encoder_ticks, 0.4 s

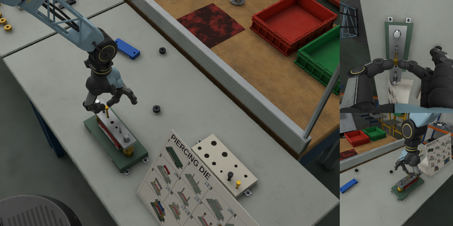R joints 5 25 10 126 -10 34 1, 554 24 1030, -6 -2 -100, 98 20 -7, 7, tips 0 -18 158, 30 95 176, 0 13 160, -30 95 176. Torso joints 607. Base. Camera 389 -820 2118, 26 54 -80, 90 -43 0
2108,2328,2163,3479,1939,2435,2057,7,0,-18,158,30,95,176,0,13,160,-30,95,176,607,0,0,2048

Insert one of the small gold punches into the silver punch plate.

2102,2349,2157,3482,1933,2412,2063,0,0,-12,155,30,95,176,0,5,157,-30,95,176,607,0,0,2048
